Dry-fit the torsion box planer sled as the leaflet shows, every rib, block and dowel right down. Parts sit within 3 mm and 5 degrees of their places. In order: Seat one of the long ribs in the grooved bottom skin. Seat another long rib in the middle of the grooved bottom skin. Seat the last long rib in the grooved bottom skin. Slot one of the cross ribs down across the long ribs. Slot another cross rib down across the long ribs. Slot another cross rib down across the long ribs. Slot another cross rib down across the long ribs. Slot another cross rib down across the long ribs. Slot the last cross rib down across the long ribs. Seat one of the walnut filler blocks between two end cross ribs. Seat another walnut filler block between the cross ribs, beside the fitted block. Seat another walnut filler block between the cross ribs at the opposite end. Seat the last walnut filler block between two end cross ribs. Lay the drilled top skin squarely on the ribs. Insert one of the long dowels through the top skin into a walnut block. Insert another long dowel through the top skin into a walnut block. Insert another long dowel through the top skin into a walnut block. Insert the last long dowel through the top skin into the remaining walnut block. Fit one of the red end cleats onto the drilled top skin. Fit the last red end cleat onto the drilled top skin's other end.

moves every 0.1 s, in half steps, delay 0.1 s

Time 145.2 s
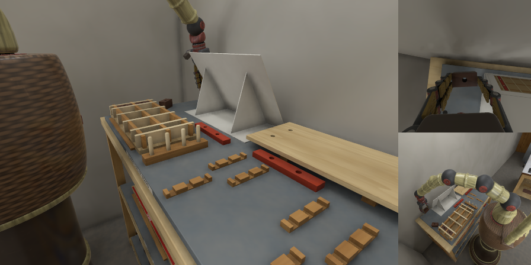C523 R512546532515598512565500424066e446422454

R405468467499474498500
R398486459499470498500
R398498450499468498500
R402496444499468498500
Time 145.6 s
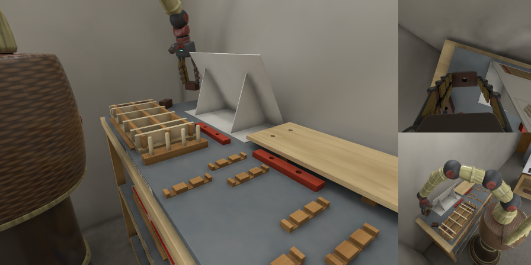C523 R491541525514598515579499438066e437405451

R414496431500466500500
R427496416500464500500
R451498401500464500500
R473498392499464498500
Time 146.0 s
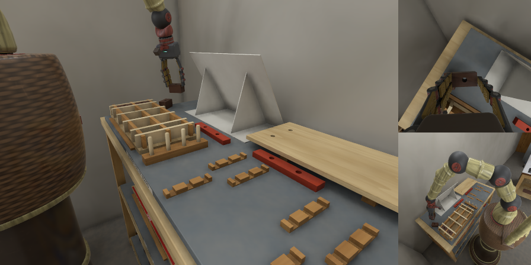C523 R474541511511598519592497460066e429393444

R495498387501466497500
R507496386502468499500
R514496385500468500500
R516498384499468498500
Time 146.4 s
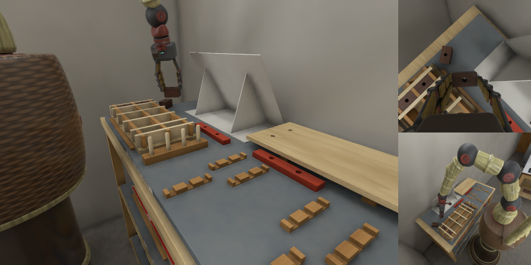C523 R473541488507597523598497483066e430386431

R514498385501468497500
R514498385501468497500
R514498385501468497500
R516498384499468498500e514502437
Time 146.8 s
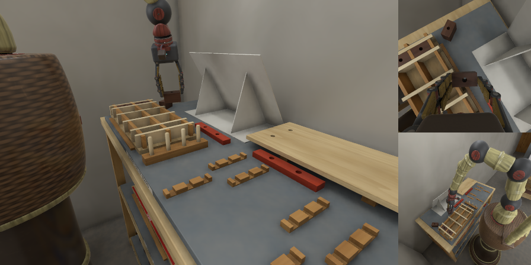C523 R476541464503597526600495506066e431385414

R516498386499468498500
R515500387500468500500
R515498387502468499500
R515498387502468499500
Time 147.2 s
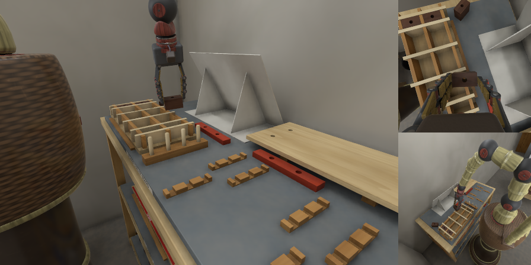C523 R479541441498596528596494529066e432385399

R512498392499470498500
R513500403499472498500
R508510431497480499500
R503518462498490501500
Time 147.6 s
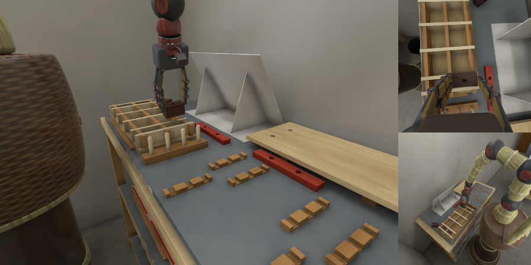C523 R482541419493595529588492548066e434386387

R499516487
R499504498
hold
hold
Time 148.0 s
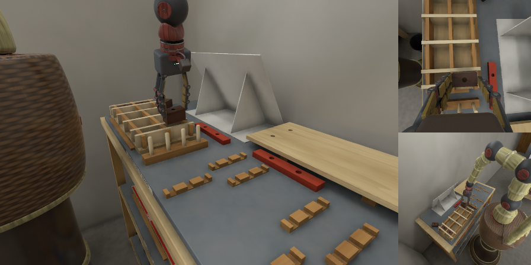C523 R483545417492596528586493550066e436389385

hold
hold
hold
R499498503
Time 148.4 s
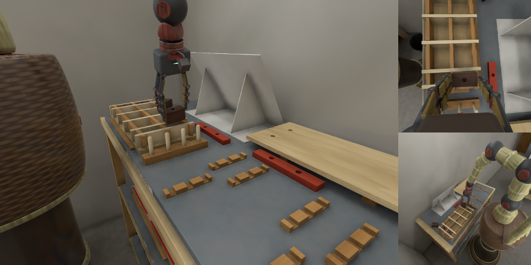C523 R483544417492596528586493550066e436388385

hold
hold
hold
R495502498500498500500
R495508498
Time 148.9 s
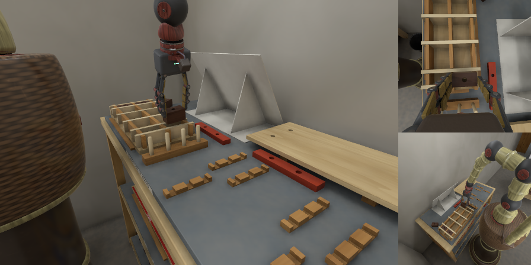C523 R483545417492596528586493550066e436389385

R497510499
R497508499
R497504497
hold
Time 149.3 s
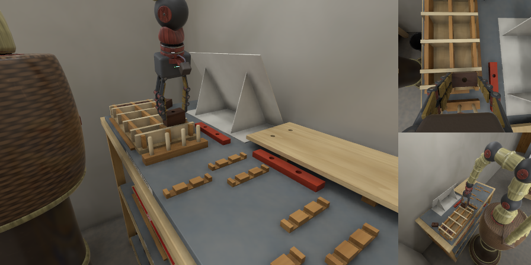C523 R483547417491596528586493551066e437390386

R497496497
R497498497
R498504501494500501500
R499508507485500500500
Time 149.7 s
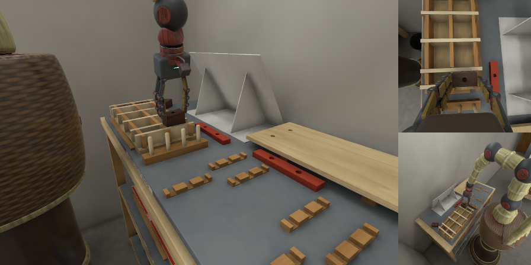C523 R482547416492596528586493551066e437390385

R499512509480500500500
R499516509485498500500
R497516503492500501500
R498514501
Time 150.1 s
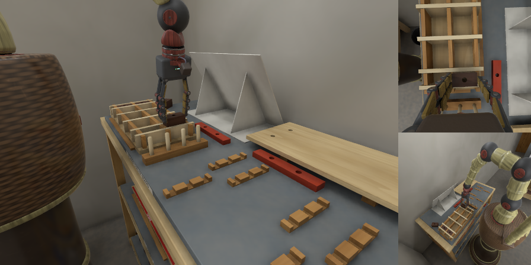C523 R483551418491598517586499551066e441391391

R497512499
R497510497
R497506499
hold
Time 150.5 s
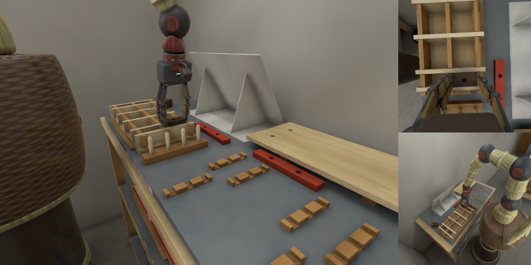C523 R482554418490598516586500551066e443393392

hold
R497496499
hold
hold
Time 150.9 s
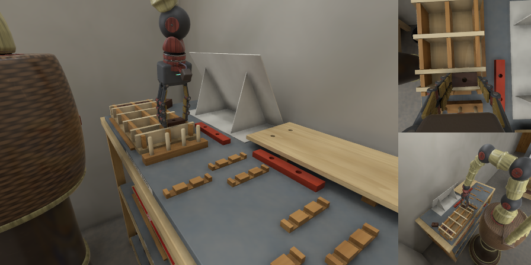C523 R482554418490598515586500551066e443394392

hold
R498498501500500500510
hold
hold
hold
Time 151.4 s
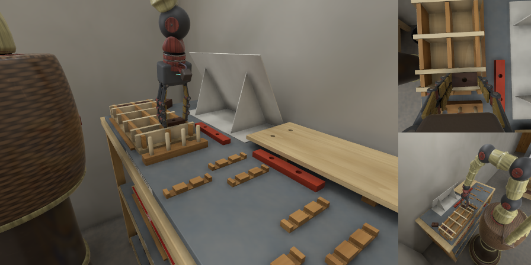C523 R482554418490598516586500551067e443394392

hold
hold
hold
hold
R497478499
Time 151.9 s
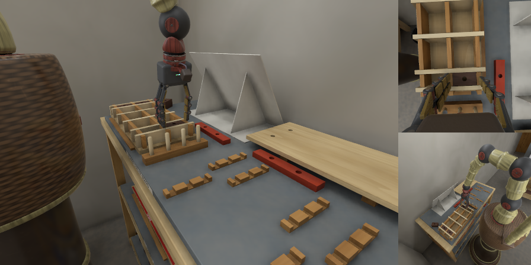C523 R483554418490598516586500551076e443394392

R497456499
R498434501
R496426500
R497434499
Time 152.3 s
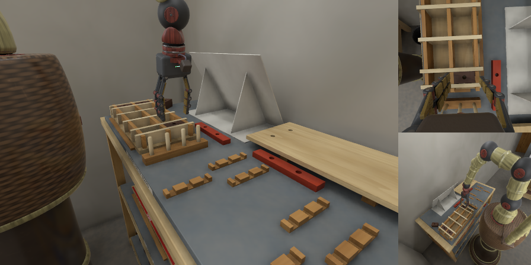C523 R483547418491598516586500551076e439388391

R498454501
R498478501
hold
R497498499
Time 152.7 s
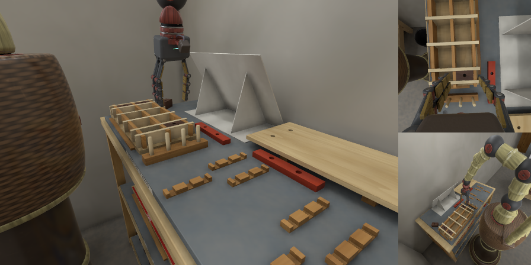C523 R482537418491598516586500551076e434382389

hold
hold
hold
hold
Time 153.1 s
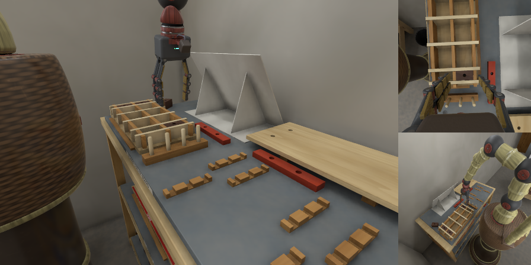C523 R482537418491598516586500551076e434382389

R497498497
hold
hold
hold
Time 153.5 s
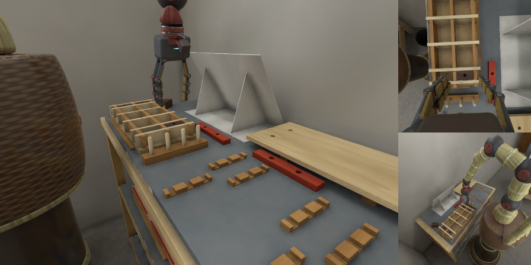C523 R482537418490598516586500551076e434382389

B498498500
B492493500
B483486500
B474479500
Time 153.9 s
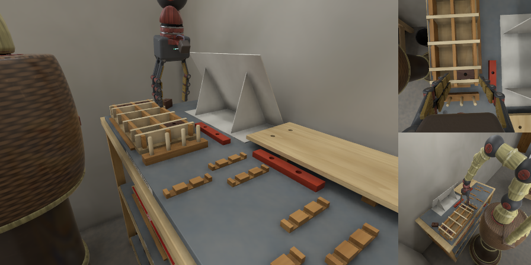C523 R482537416490598515586500551076e434382388

B467474501
B462469501
B460467500
B459466500
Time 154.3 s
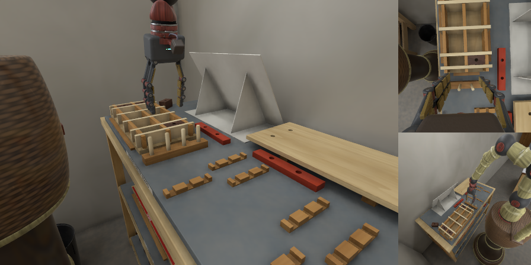C523 R479537397491598516586500551076e431381371

B461468501
R499498503 B465471501
B471476500
B478482500
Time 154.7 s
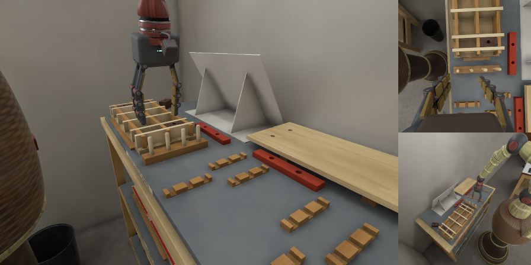C523 R478537377490598516586500551076e430382351

B487489500
hold
hold
hold
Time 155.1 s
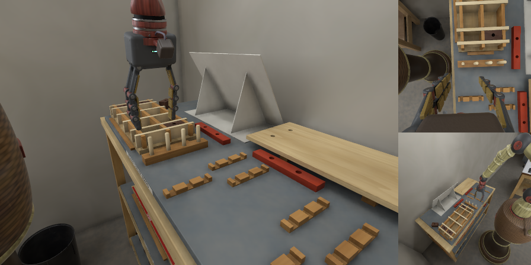C523 R477537371490598516586500551076e429382343

hold
hold
hold
hold
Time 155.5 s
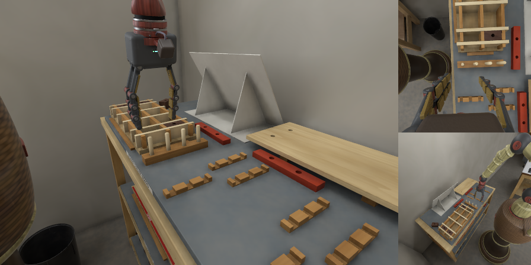C523 R477537371491598516586500551076e429381343

hold
hold
R494498522500504500479
R491500545500510500500
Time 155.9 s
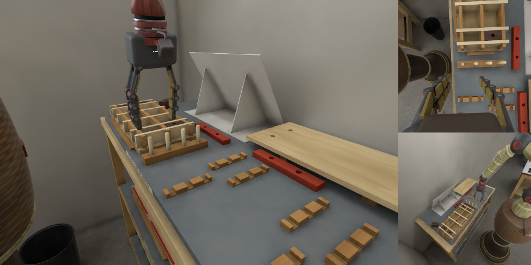C523 R477537372490598516586500551076e429382343

R489502575500514500500
R486502595500518500500
R485502607502520499500
R484502609502520499500
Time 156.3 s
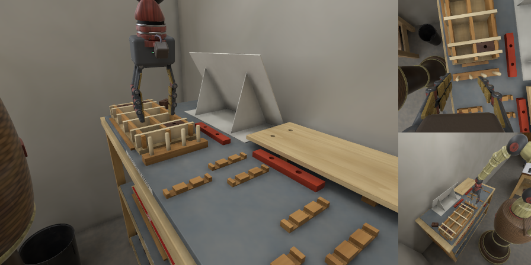C523 R475538389492598516591501541066e429383350

R482502610502520499500
R485502611502522499500
R485502611504522498500
R486502610504522498500
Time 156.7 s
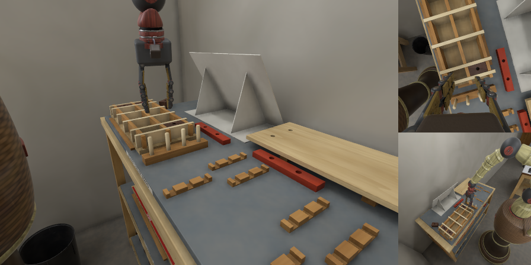C523 R472540412495599516596501526055e427385363

R486502610503522501500
R486502610503522501500
R486504610502520499500
R485502611502520499500
